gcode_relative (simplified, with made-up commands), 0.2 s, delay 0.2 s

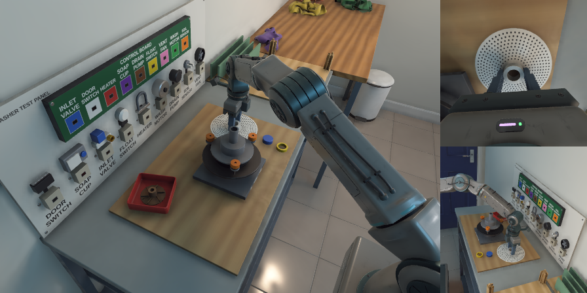R 640 -371 868, 0 0 -100, 11 -99 0, 43. Base. Camera 275 358 1527, 36 -63 -69, -85 -53 4

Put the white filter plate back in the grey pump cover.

G91 G1 X-2.9 Y5.1 Z21.3 A0.0 B0.0 C0.0 S33.1
